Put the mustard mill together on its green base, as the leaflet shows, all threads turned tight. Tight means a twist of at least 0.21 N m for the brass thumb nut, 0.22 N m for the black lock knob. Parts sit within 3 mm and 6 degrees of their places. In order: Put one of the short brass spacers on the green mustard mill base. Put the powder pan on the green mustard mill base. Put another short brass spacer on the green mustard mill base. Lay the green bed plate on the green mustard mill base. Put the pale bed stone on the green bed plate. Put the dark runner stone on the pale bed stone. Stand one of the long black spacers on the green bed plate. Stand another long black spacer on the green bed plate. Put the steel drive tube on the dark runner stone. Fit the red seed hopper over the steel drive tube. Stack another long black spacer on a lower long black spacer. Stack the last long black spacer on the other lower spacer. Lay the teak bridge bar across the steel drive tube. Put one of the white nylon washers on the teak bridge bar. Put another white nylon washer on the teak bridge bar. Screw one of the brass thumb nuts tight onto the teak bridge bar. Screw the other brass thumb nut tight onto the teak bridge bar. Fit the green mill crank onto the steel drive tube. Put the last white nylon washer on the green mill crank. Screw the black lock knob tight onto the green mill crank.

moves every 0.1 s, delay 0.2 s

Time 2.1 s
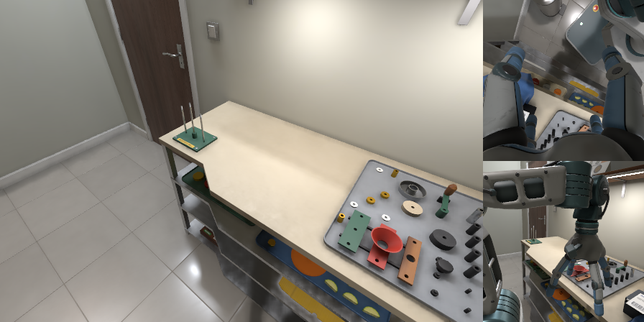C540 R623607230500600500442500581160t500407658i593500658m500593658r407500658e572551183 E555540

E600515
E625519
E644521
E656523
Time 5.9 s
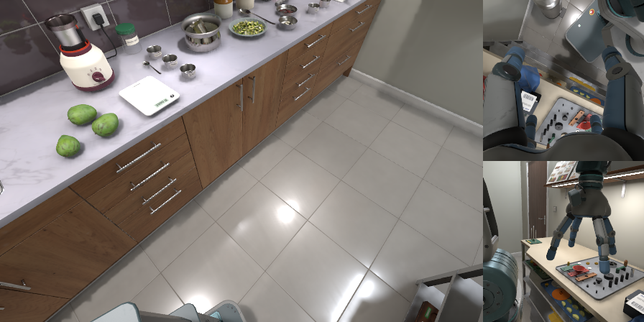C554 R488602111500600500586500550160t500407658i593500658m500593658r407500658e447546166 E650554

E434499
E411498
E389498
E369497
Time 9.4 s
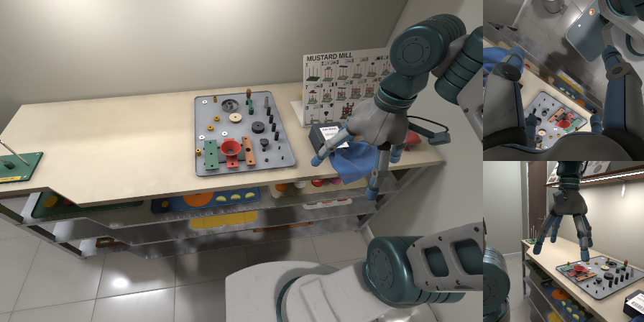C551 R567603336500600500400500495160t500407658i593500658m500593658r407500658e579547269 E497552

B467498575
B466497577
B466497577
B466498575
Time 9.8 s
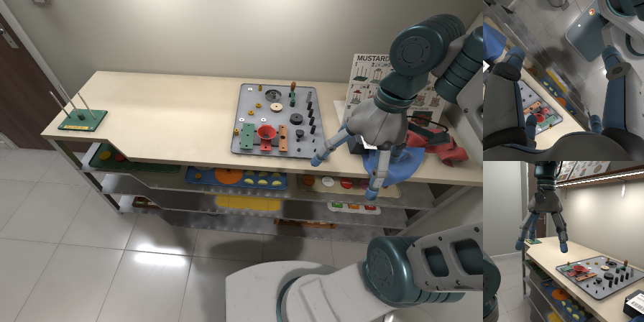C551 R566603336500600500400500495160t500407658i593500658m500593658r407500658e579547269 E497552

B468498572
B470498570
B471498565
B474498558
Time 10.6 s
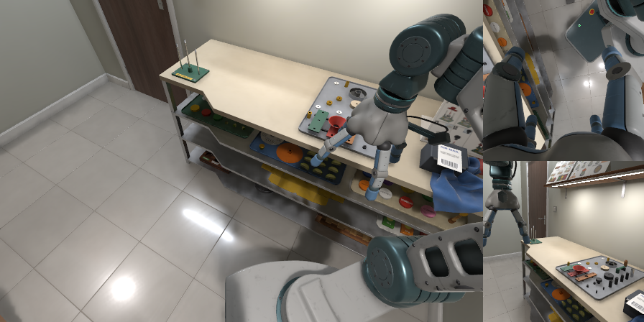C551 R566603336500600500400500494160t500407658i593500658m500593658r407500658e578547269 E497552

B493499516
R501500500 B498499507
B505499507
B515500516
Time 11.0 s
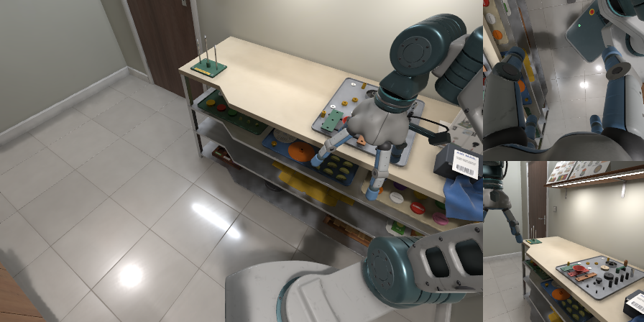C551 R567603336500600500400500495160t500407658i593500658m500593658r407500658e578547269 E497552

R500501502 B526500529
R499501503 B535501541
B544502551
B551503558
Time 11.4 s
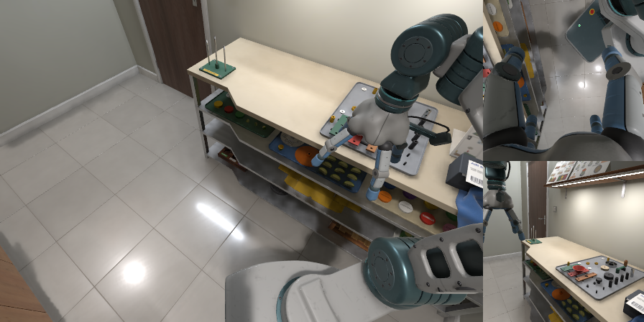C551 R567603336500600500400500495160t500407658i593500658m500593658r407500658e579547266 E497552

B557503562
B562504567
R499500500 B565504570
B565505570
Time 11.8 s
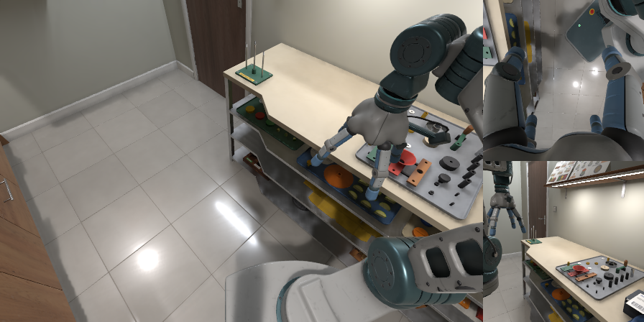C551 R567603336500600500400500495160t500407658i593500658m500593658r407500658e579547264 E497552

R499500500 B564505569
B561505565
B557504558
B551503551
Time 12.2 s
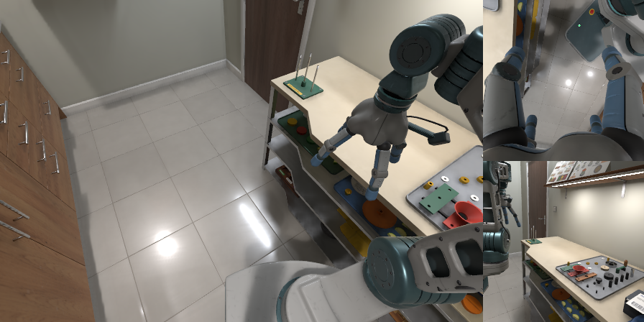C551 R566603336500600500400500494160t500407658i593500658m500593658r407500658e579547264 E497552

B544503543
B535502535
B525501524
R501499498 B515501513
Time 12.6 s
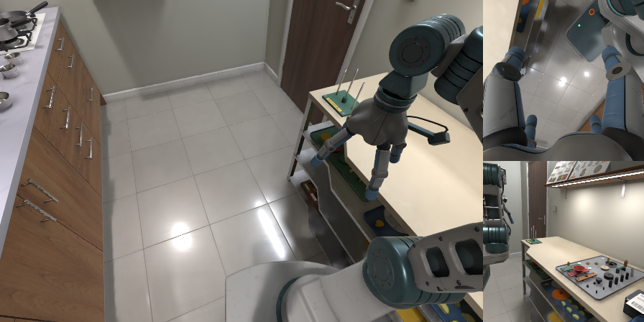C551 R566603336500600500400500494160t500407658i593500658m500593658r407500658e579547266 E497552

B506501504
B502501495
B504501487
B508501479
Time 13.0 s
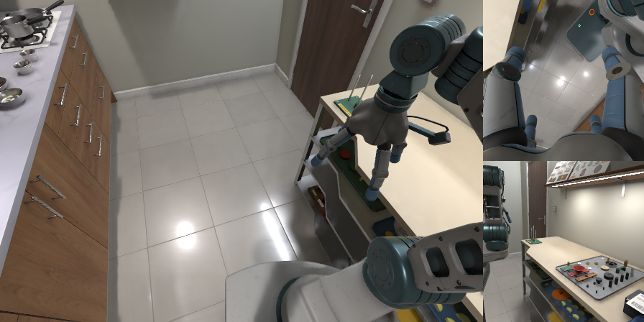C551 R567603336500600500400500495160t500407658i593500658m500593658r407500658e578547268 E497552

R501501501 B512501471
B515500462
B518500454
B521500447
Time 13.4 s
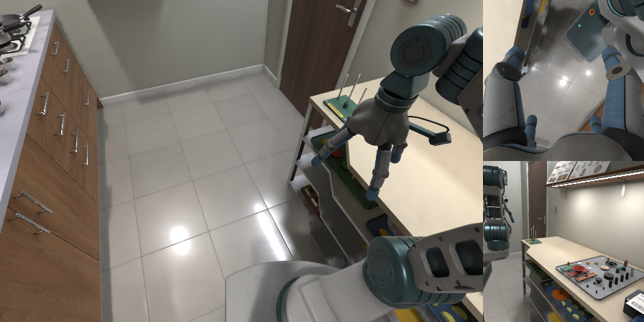C551 R567603336500600500400500495160t500407658i593500658m500593658r407500658e578547268 E497552

B523499440
B526499433
B528499429
B530498424
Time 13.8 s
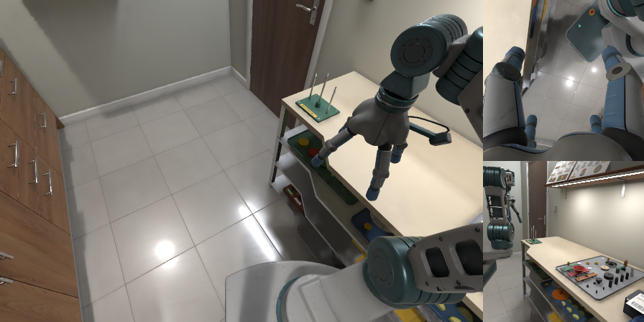C551 R567603336500600500400500495160t500407658i593500658m500593658r407500658e578547268 E497552

R501500500 B531498418
B532497417
B534497415
B535497415
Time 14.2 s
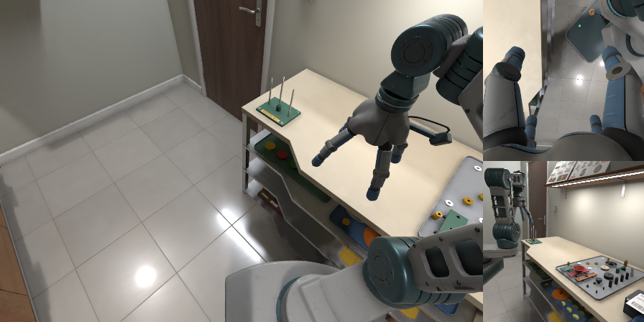C551 R567603336500600500400500495160t500407658i593500658m500593658r407500658e578547268 E497552

R500500500 B534497416
B534497416
B533497418
B533497420
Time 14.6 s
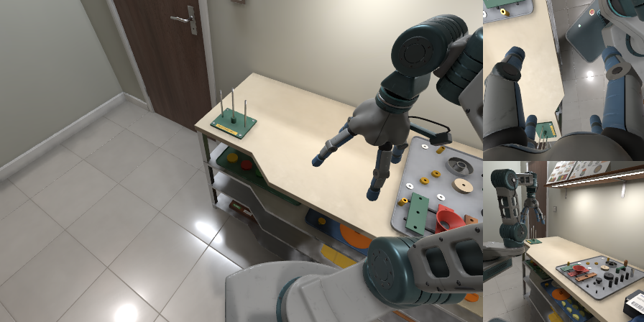C551 R567603336500600500400500495160t500407658i593500658m500593658r407500658e578547267 E497552

B532497424
B530497428
B528497434
B526497440
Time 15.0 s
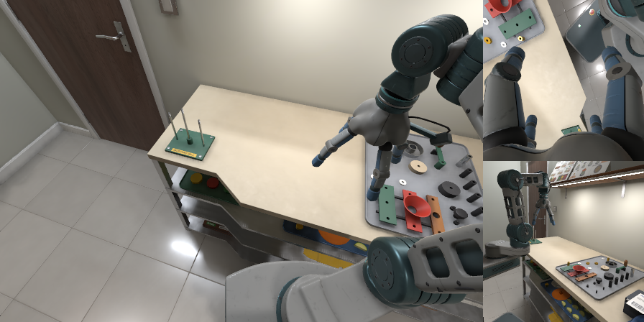C551 R567603336500600500400500495160t500407658i593500658m500593658r407500658e578547267 E497552

B524498446
B521498453
B518498459
B515498465
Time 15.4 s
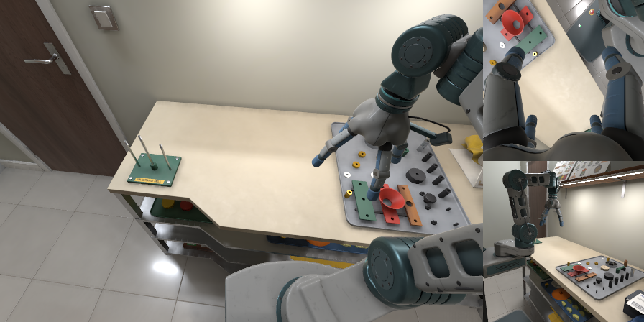C551 R567603336500600500400500495160t500407658i593500658m500593658r407500658e578547267 E497552

R499500500 B512498472
B509499480
B506499488
R499499500 B502499494
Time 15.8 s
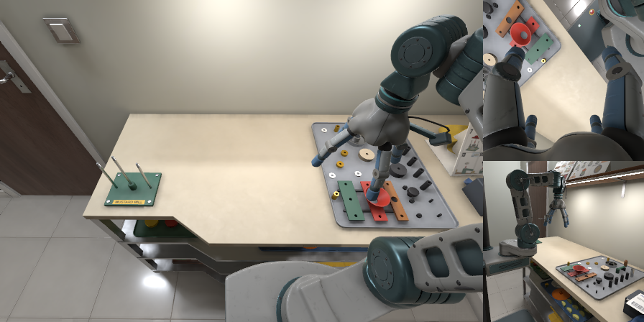C551 R567603336500600500400500494160t500407658i593500658m500593658r407500658e578547268 E497552

hold
hold
hold
hold
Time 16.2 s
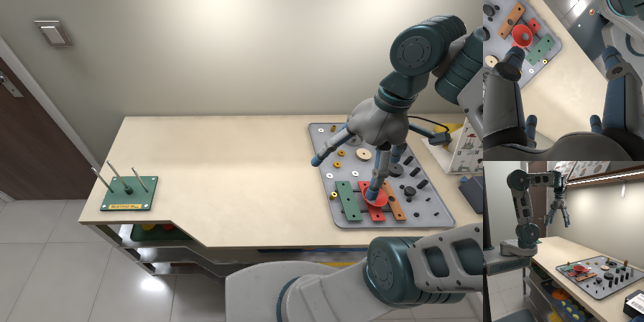C551 R567603336500600500400500495160t500407658i593500658m500593658r407500658e578547269 E497552

R492505504e491505501 B500500500
R483510508e479510502
R473514513e466515504
R468516513e458517506
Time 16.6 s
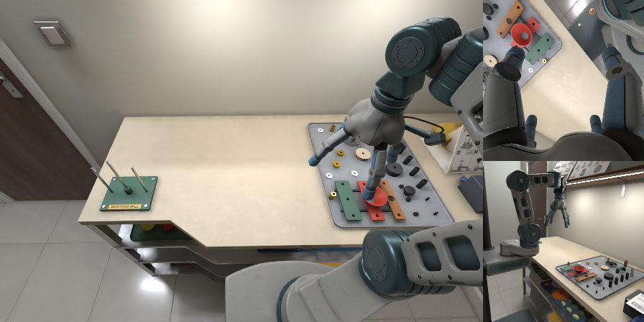C551 R564604338500600500400500495160t500407658i593500658m500593658r407500658e577547269 E497552

R464518513e464513509
R460520515e477505514
R458522517
R458524518
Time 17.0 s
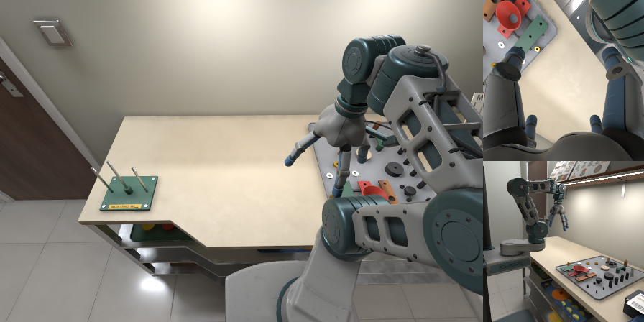C551 R551612343500600500400500495160t500407658i593500658m500593658r407500658e563553272 E497552

R458524518
R460523518
R466520515
R474516512
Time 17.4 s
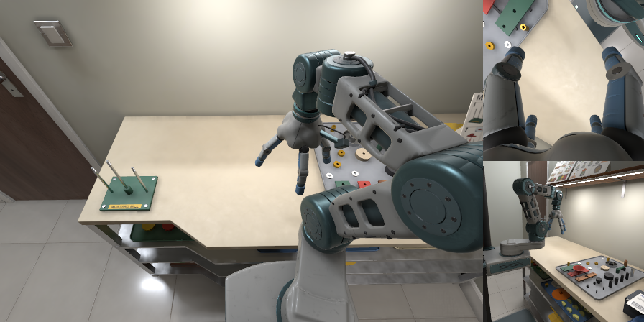C551 R533623351500600499400500495160t500407658i593500658m500593658r407500658e557550282 E497552

R484509507
R493504503
hold
hold
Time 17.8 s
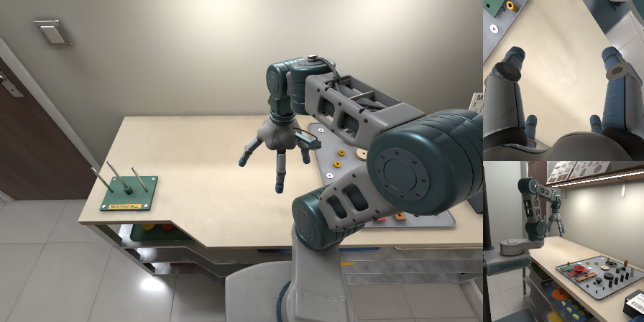C551 R523628355500600500400500495160t500407658i593500658m500593658r407500658e552548291 E497552

hold
hold
R500499501500501500500
R500499503500503500500e494499500
R499500504500506500500e489499500
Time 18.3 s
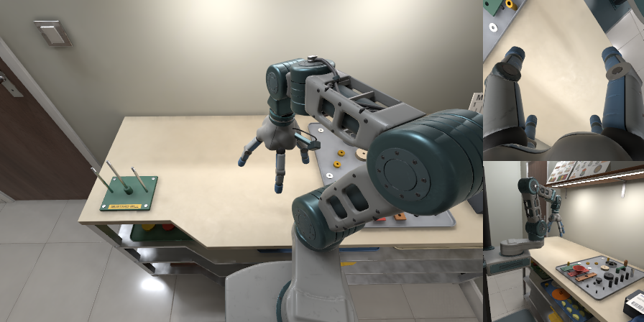C551 R523628355500600500400500495160t500407658i593500658m500593658r407500658e552548291 E497552

R498501505500508500500e486500500
R498500506500509500500e484500501
R498500507500511500500e481500501
R498500506500512500500e478500500
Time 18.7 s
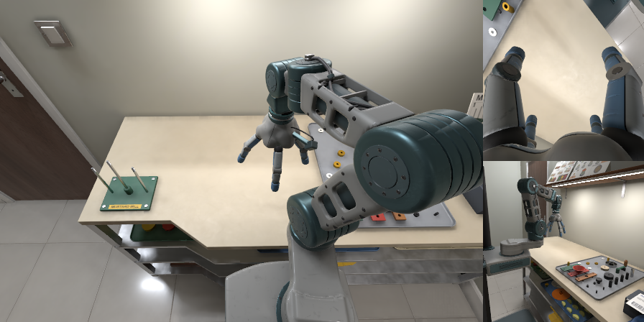C551 R523629357500600500400500504160t500407658i593500658m500593658r407500658e548548291 E497552

R498500505500514499500e476500499
R499499504500515499500e475499498
R499500503500515500500e474499498
R500500501501515500500e474499497
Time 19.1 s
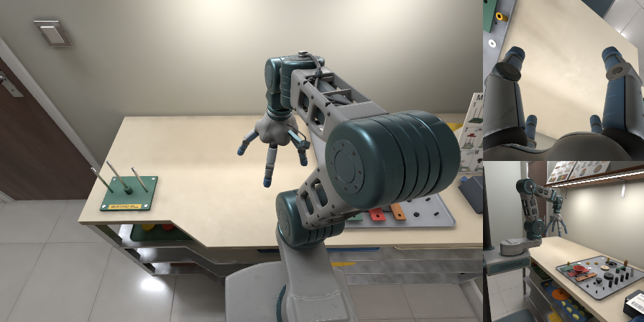C551 R522628360500600500403500524160t500407658i593500658m500593658r407500658e539548291 E497552

R500500499501516499500e474500495
R500500497500515499500e475500495
R501500496500515500500e476500495
R502500494500514500500e479499494
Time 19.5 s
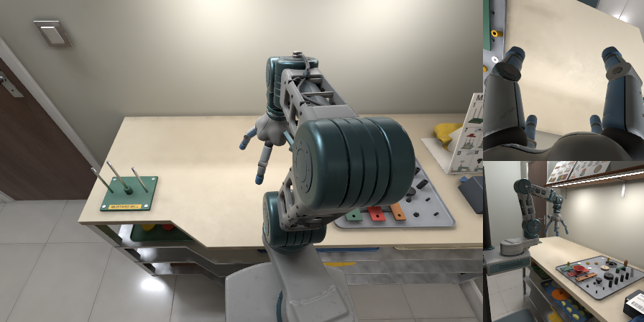C551 R522629360500600500411500546160t500407658i593500658m500593658r407500658e528547290 E497552

R502500493500512500500e481499494
R502500493500510499500e484500495
R502500494500509499500e487500496
R502500495500507500500e490500497
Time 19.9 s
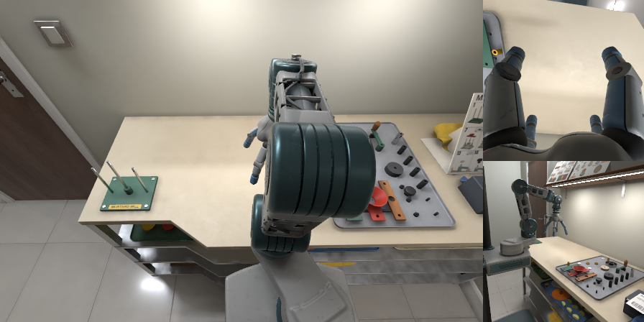C551 R523629357499600500422499562160t500407658i593500658m500593658r407500658e518547288 E497552

R501500496500505500500e493500498
R500500498499503500500e496500499
R500499499e498500500
hold
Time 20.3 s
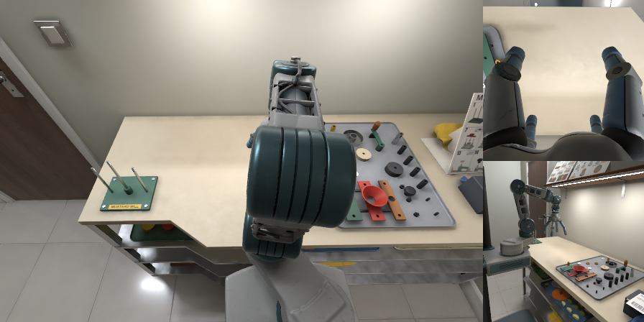C551 R523629355500600500428499569160t500407658i593500658m500593658r407500658e514547286 E497552

hold
hold
R505496505t500511500i490500500m500490500r510500500
R510492510t500512500i488500500m500488500r512500500
R519497519501500500500t500511500i489500500m500489500r511500500
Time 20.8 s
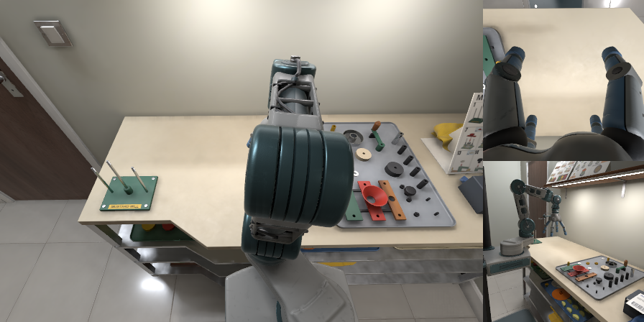C551 R523628355500600500428500570160t500407658i593500658m500593658r407500658e513547286 E497552

R526505527t500511499i490500499m500490499r510500499
R532510535501500500500t500511500i489500500m500489500r511500500
R536512538t500511500i489500500m500489500r511500500
R538513539t500512500i489500500m500489500r511500500
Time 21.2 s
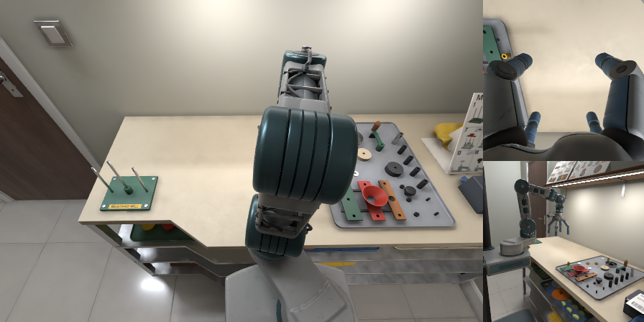C551 R531627363500600500428500570138t500422658i579500658m500579658r421500658e517546294 E497552

R538513539502500500500t500511500i489500500m500489500r511500500
R538513540t500504500i490500500m500490500r510500500
R538513540502500499500t500503500i496500500m500496500r504500500
R538513540503500499500t500501500i500500499m500500499r500500499
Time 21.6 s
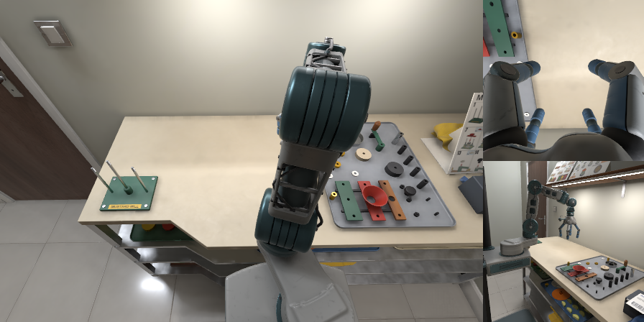C551 R546633380499600501428499570110t500437658i566500658m500566658r434500658e527547313 E497552

R538513540t500507499i492500499m500492499r508500499
R538513539t500501500i498500500m500498500r502500500
R538513540502500500500t500506500i490500500m500490500r510500500
R538513540t500498500i502500500m500502500r498500500
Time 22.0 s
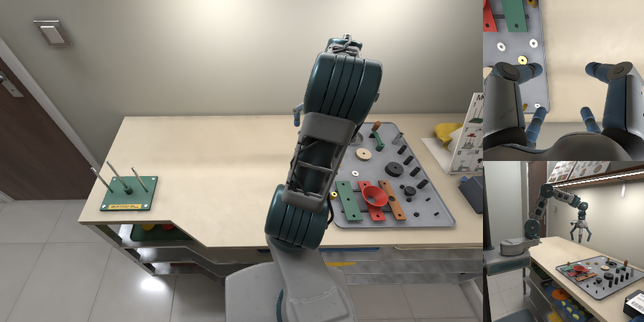C551 R563638397500600502428498570100t500441657i560500657m500560657r440500657e539552331 E497552

R538513540503500500500
R538513540
R537513539t500498500
R536512538502501500500
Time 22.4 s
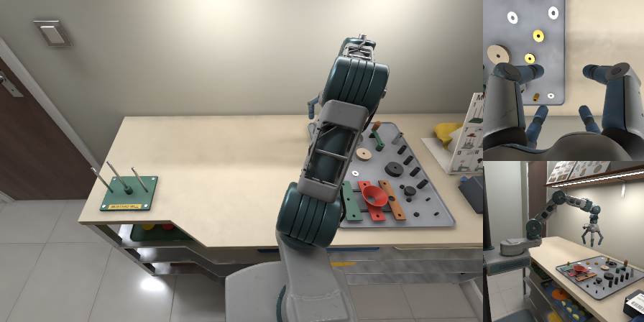C551 R579644414500600504428497570096t500442657i558500657m500557657r443500657e553562346 E497552

R533512536
R525513527502500500500
R516514517
R507508508
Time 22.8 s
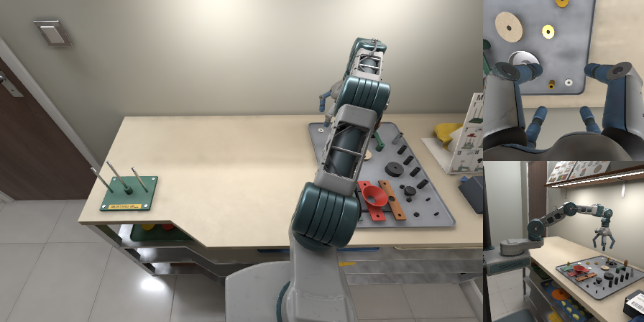C551 R594649430500600505429496570100t500441657i559500657m500559657r441500657e568582360 E497552

hold
hold
R499500501501500500500
hold
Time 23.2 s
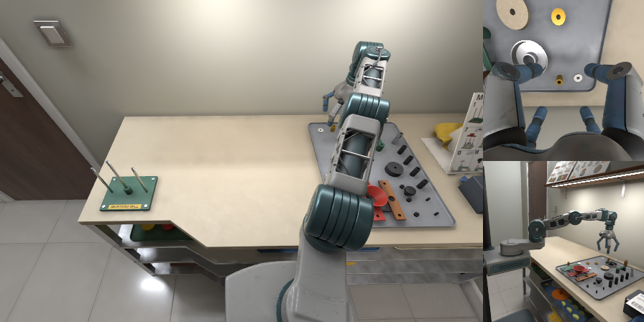C551 R598653434500600506429496570100t500440657i559500657m500559657r441500657e575593363 E497552

hold
hold
hold
R502506502501500500500t500512500i488500500m500488500r512500500
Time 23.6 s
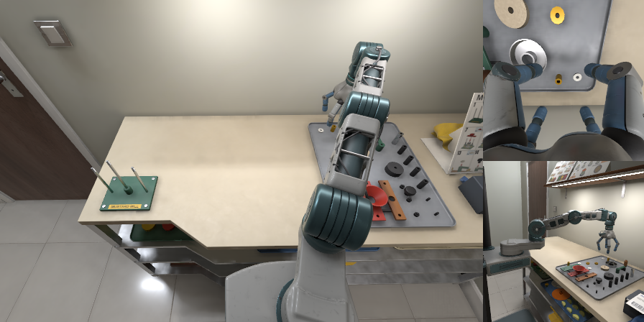C551 R598653435500600506429495570100t500440657i559500657m500559657r441500657e574592363 E497552

R504513504502499500500
R505520506503499500500t500512500i488500500m500488500r512500500
R506523508504499500500t500512500i488500500m500488500r512500500
R505521508t500512500i488500500m500488500r512500500
